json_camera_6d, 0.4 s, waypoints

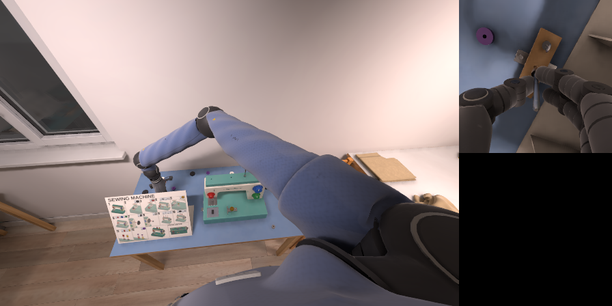R -423 280 1014, 0 70 71, 45 64 -63, 2, tips 0 -10 176, 15 9 176, -15 21 178. Base. Head -20 45. Camera 1745, 0 -70 -71
{"arm": {"position": [-0.423, 0.280, 1.014], "rotation": [0.895, -0.319, 0.310, 0.445, 0.638, -0.628], "gripper": 0.002, "thumb": [0.000, -0.010, 0.176], "index": [0.015, 0.009, 0.176], "middle": [-0.015, 0.021, 0.178]}, "base": [0.000, 0.000, 0.000], "head": [-0.349, 0.784]}

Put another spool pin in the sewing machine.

{"arm": {"position": [-0.358, 0.170, 0.932], "rotation": [0.896, -0.320, 0.310, 0.445, 0.636, -0.630], "gripper": 0.000, "thumb": [0.000, -0.006, 0.175], "index": [0.015, 0.002, 0.173], "middle": [-0.015, 0.021, 0.178]}, "base": [0.000, 0.000, 0.000], "head": [-0.349, 0.784]}
